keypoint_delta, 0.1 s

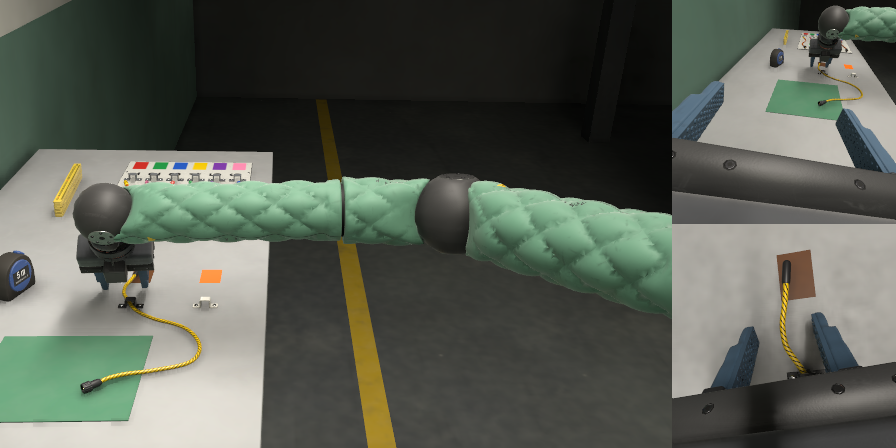R -331 604 1101, -8 83 56, 99 -1 15, 53. L -368 435 532, -21 11 97, 96 19 18, 110. Camera 629, 1 41 91, 100 -3 0

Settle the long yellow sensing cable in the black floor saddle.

R506489513498500503514500497 L500500500
